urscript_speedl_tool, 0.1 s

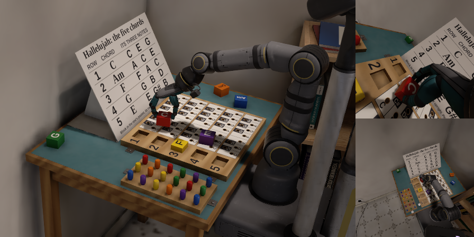R 18 842 1390, -1 100 -1, -98 -1 18, 39, tips 13 13 104, 20 64 106, 6 64 105. Base. Camera 918, 4 52 85, 100 -7 0

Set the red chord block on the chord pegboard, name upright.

speedl(in_tool([0.021, 0.056, -0.006, -0.08, 0.14, -1.09]), a=5)
rq_move(179)
set_thumb([0.000, 0.000, 0.000])
set_index([0.000, 0.000, 0.000])
set_middle([0.000, 0.000, 0.000])
set_base([0.000, 0.000, 0.00])
